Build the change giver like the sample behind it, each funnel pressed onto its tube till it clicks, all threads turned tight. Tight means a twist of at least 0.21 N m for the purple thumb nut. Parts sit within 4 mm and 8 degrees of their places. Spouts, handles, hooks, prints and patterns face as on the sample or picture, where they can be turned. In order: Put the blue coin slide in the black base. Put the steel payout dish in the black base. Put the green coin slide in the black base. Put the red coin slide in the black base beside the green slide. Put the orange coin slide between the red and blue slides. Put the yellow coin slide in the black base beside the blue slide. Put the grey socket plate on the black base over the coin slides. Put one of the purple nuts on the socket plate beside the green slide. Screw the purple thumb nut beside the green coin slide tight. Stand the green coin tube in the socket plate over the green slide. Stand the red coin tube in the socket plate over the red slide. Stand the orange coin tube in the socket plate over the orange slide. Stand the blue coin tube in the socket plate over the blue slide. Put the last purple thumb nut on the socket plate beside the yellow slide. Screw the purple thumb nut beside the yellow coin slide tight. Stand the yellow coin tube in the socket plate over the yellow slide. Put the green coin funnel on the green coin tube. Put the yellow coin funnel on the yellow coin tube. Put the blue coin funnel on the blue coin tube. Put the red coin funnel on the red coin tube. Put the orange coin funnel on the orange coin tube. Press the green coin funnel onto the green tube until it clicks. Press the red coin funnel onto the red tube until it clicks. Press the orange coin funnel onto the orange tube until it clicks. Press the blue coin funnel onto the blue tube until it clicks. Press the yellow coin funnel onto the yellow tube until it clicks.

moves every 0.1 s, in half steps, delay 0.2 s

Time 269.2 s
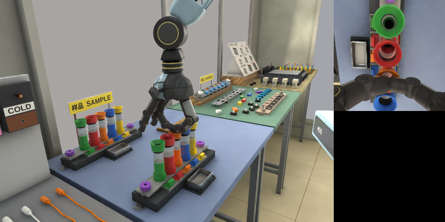C518 R502569414500600500420500560000t500489656i530602673m500506658r470603673e582417396

R500538500t500513494i500504498m500481489r500501499
R500540500t500517492i500501499m500475484r500501499
Rt500517493i500499500r500499500
Ri500499500m500475486r500497501
Ri500498501
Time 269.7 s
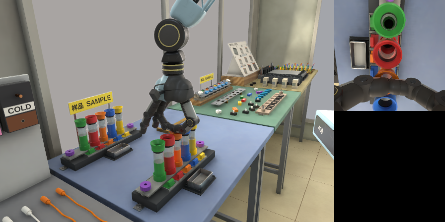C518 R502571414499600500420500560000t500489652i530599675m500506654r470598675e581418396

R500534500t500517494i500497501m500474486r500498501
R500516500
R502494500
R502476499t500517492m500473484
R505464503m500472481
R527472533t500518489
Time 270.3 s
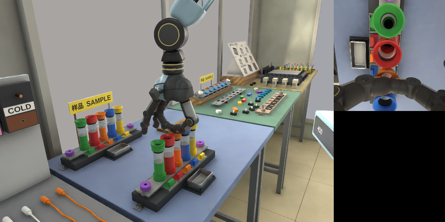C518 R502570414500600500420500560000t500490655i530595676m500506657r470595676e582418396

R546494563
R540514553
R515524522
R500532500500498498500
R498534500t500517488m500472479
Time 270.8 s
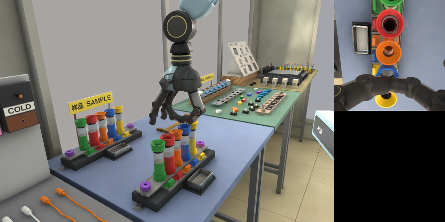C518 R509566423500600500420500560000t500491656i530595676m500507658r470595676e588415397

R500532502t500513490i500492503m500477483r500492503
R502538500t500516489i500495502m500473480r500495502
R502542500i500498501r500498501
R502542500i500503499m500474483r500503499
R502542500m500473484
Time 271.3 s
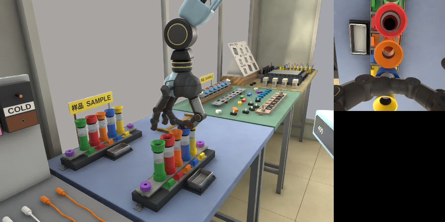C518 R509570423500600500419500559000t500490654i530590678m500506656r470590678e584416399

Rt500517492i500503499r500503499
hold
R502538500
R502518500
R502494500
R502476500
R507466506m500472481
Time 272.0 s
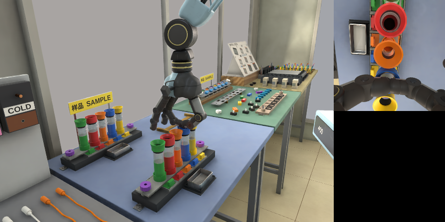C518 R509570423500600500419500559000t500490654i530594677m500506656r470594677e585417398

R526474535t500518489
R545492561
R536512552
R515524522
R500534500
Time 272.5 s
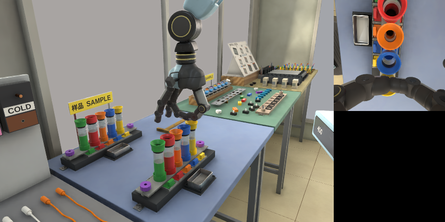C518 R514565429501600500419501559000t500491656i530594677m500507658r470594677e591414399

R499536498t500516489i500497501m500474481r500497501
R500532500t500512492i500492503m500479486r500492503
R502536499t500516489i500495502m500473480r500495502
R502540500i500499500m500473481r500499500
R502542500i500503499m500473483r500504499
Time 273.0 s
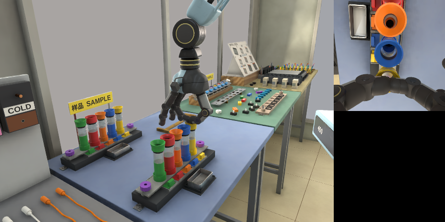C518 R515570432500600500419500559000t500491655i530592678m500507657r470591678e588415401

Rt500516492i500504498r500505498
Rt500517492i500504499m500472484
Ri500503499
Rr500501499
R502536499t500516493i500501499m500473485r500501499
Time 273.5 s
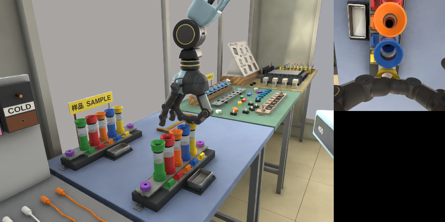C518 R515570432500600500419500559000t500491653i530593677m500507655r470593677e588416401

R502512499t500508502i500508496m500485498r500509496
R502480499t500482518i500519490m500509513r500517491
R501442496t500464520i500521487m500537521r500523486
R497410489t500463516i500516490m500537515r500520487
R486402464i500514490m500533510r500514490
R473414435i500511491r500509493
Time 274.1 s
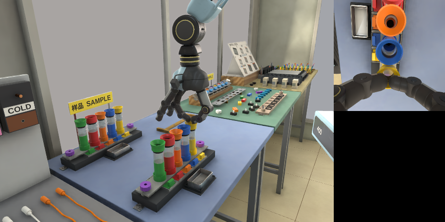C518 R515565432500600500419501559012t500479668i530609669m500515668r470608669e592414399

R462436406r500505495
R457450392i500503497
R454458386t500499499i500503497
R454460387i500503497
R459464399r500501500
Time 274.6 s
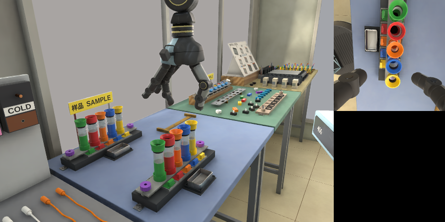C518 R508545414500600500419500559073t500451676i530621661m500547678r470623658e602411391

R467472418
R481484452i500503497
hold
Ri500503497
R501500502i500506494
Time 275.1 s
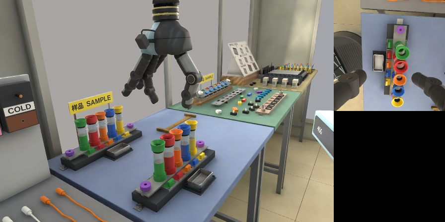C518 R498537392501600500419500559074t500450676i530619662m500547678r470625656e600411387

Ri500507494
hold
Ri500503497
Ri500503497
Ri500502498
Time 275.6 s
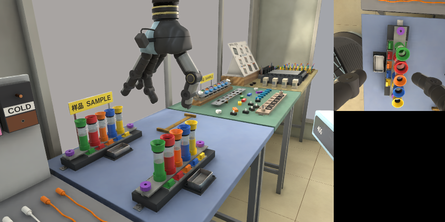C518 R499537392501600500419501559074t500450676i530622660m500547678r470625657e600411387

Ri500503497
Ri500505496
hold
hold
hold
hold
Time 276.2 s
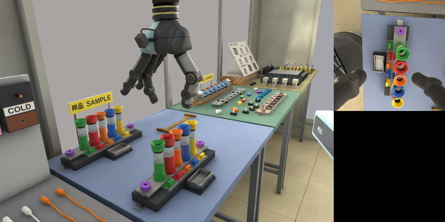C518 R499537392501600500419501559074t500450676i530623659m500547678r470625657e600411387

hold
hold
hold
hold
hold
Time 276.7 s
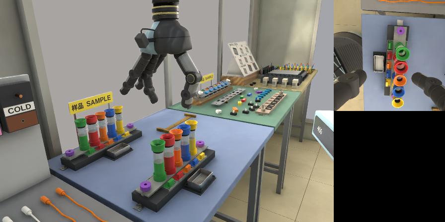C518 R499537392501600500419501559074t500450676i530623658m500547678r470625657e600411387

done
